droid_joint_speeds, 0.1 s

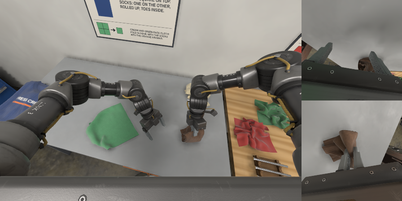R joints 82 24 -122 98 -68 7 59, 384 -238 893, -37 -10 -92, -90 -22 38, 10. L joints 70 7 -106 81 -52 8 31, 401 -36 878, -33 -38 -87, 74 -67 1, 100. Torso joints 876. Base. Head 0 54. Camera 123 0 1561, 58 0 -81, 0 -100 0

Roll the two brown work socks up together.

[-0.05, -0.29, -0.11, -0.60, -0.13, 0.45, -0.49, 0.95, 0.00, -0.01, 0.00, 0.00, 0.00, -0.01, 0.01, 0.10, 0.000, 0.000, 0.000, 0.00, 0.00, 0.00]
